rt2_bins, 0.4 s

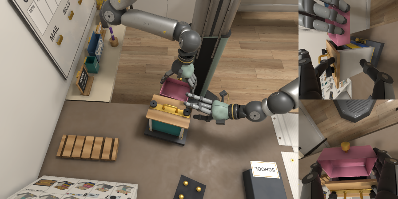R 275 -207 947, 15 -10 -98, 37 93 -4, 123, tips 0 -74 145, 23 67 146, 0 66 146, -23 66 146. L 399 -147 930, -25 -83 -49, 14 47 -87, 63, tips 0 39 145, 23 -99 132, 0 -42 146, -23 -103 129. Base. Camera 764 -311 1661, -51 -3 -86, 0 100 -3

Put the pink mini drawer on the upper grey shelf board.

0 128 128 128 128 128 128 37 128 128 128 128 128 128 128 128 128 128 128 128 128 128 126 128 128 128 155 128 128 128 128 128 128 128 131 128 128 128 128 128 128 128
